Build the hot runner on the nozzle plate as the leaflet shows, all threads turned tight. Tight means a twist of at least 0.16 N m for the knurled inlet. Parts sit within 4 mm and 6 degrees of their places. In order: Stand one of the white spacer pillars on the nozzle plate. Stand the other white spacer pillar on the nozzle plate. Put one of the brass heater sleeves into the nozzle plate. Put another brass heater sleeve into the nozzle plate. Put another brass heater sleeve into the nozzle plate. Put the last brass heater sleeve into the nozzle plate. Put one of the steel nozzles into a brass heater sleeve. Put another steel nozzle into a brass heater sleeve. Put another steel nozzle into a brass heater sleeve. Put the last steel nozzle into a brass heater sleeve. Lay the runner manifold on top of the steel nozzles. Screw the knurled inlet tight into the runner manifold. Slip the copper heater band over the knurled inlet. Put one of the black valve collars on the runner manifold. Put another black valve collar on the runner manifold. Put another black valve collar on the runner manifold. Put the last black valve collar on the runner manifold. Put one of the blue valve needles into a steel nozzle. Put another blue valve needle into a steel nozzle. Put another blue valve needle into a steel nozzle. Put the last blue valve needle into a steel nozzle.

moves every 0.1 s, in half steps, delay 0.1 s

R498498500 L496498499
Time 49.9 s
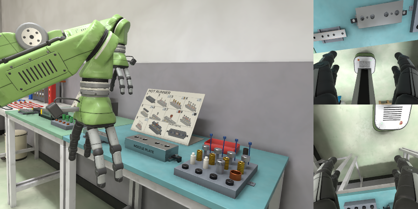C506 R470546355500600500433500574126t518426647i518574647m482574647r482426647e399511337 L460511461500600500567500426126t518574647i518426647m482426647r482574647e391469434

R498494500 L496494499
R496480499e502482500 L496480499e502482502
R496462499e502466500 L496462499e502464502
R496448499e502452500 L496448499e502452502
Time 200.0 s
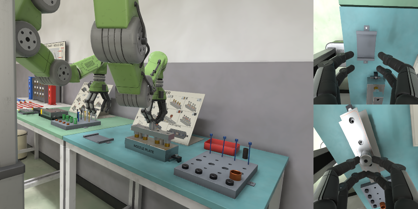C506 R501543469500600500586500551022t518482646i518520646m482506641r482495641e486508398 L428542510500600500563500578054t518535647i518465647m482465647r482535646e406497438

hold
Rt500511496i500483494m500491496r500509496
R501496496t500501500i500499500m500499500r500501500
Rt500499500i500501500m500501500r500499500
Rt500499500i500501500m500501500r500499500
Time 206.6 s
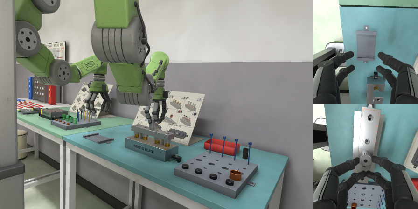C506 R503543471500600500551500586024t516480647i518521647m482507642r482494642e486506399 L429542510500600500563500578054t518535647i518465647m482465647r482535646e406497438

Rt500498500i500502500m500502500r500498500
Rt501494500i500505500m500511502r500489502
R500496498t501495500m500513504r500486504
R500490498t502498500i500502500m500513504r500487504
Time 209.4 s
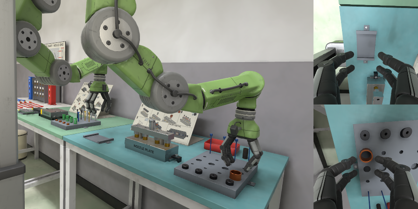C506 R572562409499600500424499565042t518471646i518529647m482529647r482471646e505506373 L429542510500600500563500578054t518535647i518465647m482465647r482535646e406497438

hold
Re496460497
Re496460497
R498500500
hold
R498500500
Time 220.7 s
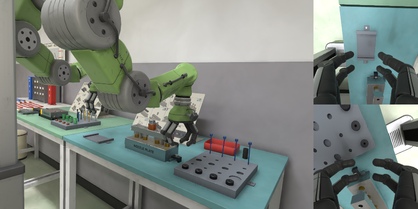C506 R526559429500600500412500453033t518472632i518521630m482521630r482479630e483507366 L429542510500600500563500578054t518535647i518465647m482465647r482535646e406497438

R509540477500486500500r500497501
R506524485500492498500i500501501
hold
hold
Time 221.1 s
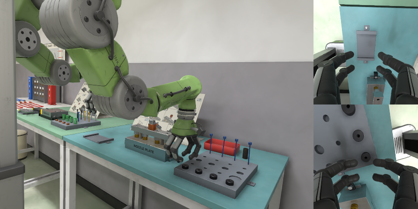C506 R528568424500600500418500443030t518477630i518523630m482522630r482478630e481509363 L429542510500600500563500578054t518535647i518465647m482465647r482535646e406497439

R498498498500500500500
hold
hold
R500504500
R500512500
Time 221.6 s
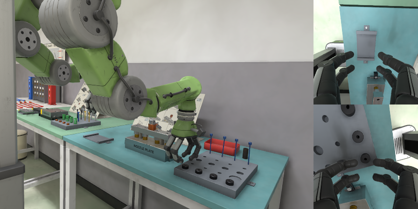C506 R528569424500600500418500442029t518477630i518523631m482522630r482478630e481509363 L429542510500600500563500578054t518535647i518465647m482465647r482535646e406497438

R500520498
R498526498
R498522498
R498514498
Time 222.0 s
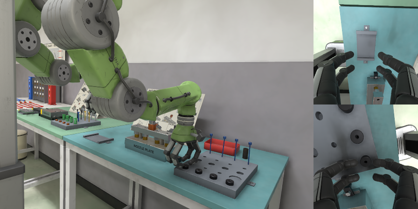C506 R528573424500600500418500442029t518477630i518523631m482522630r482478630e481510363 L429542510500600500563500578054t518535647i518465647m482465647r482535646e406497438

R500506498
hold
Rt500503500i500497500m500498500r500502500
Rt500506500i500495500m500496500r500505500
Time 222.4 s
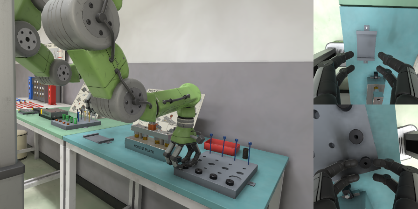C506 R528575424500600500418500442029t518477630i518522630m482522630r482478630e481511363 L429542510500600500563500578054t518535647i518465647m482465647r482535646e406497438

hold
Ri500496500m500496500r500504500
R498502498t500497500i500500501m500496500r500504500
Ri500501500m500496500r500504500
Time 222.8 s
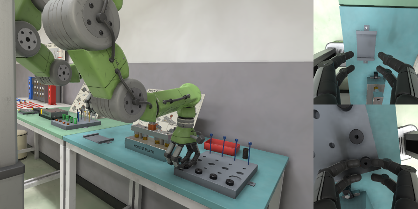C506 R528575424500600500418500442020t518482630i518518630m482518630r482483630e481511363 L429542510500600500563500578054t518535647i518465647m482465647r482535646e406497439

Rm500496500r500504500
Rm500496501r500504501
Rm500496501r500504501
Rt500501501i500500501m500499500r500500501
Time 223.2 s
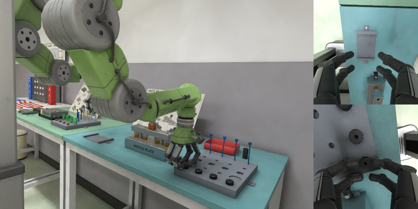C506 R528575424500600500418500442023t518480630i518519630m482513631r482488630e481511363 L429542510500600500563500578054t518535647i518465647m482465647r482535646e406497439

Rt500506499i500493498m500494496r500505497
Rt500510496i500487494m500489492r500511493
Rt500511495i500484492m500486491r500514491
Rm500490494r500510494
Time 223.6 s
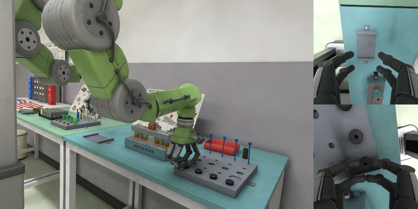C506 R528575424500600500418500442017t518483629i518517629m482506626r482494627e481511363 L429542510500600500563500578054t518535647i518465647m482465647r482535646e406497439

Rt500511495i500484492m500490496r500510495
hold
Ri500483492m500490495
hold
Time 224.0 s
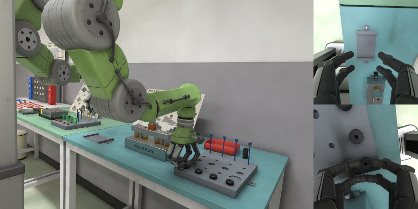C506 R528575424500600500418500442017t518484630i518517630m482506627r482494628e481511363 L429542510500600500563500578054t518535647i518465647m482465647r482535646e406497439

hold
hold
R498484498
R498462500
R492432511
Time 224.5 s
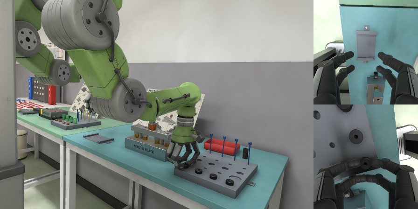C506 R528573424500600500418500442017t518484630i518516630m482506627r482494628e481511363 L429542510500600500563500578054t518535647i518465647m482465647r482535646e406497439

R480412527
R464402552
R451402572
R443400587
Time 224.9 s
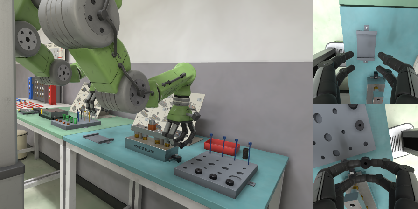C506 R523554432500600500418501442017t518484630i518516630m482506627r482494628e482506366 L429542510500600500563500578054t518535647i518465647m482465647r482535646e406497438

R439406590
R439428590
R439454588
R439478588
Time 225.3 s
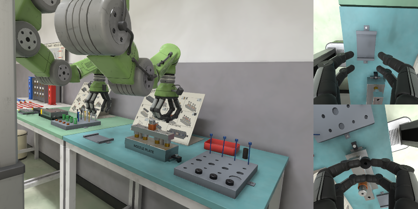C506 R510537451501600500418500442017t518484630i518516630m482506627r482494628e485498380 L429542510500600500563500578054t518535647i518465647m482465647r482535646e406497438

R439492588
R441498589
R441500587
R447506575
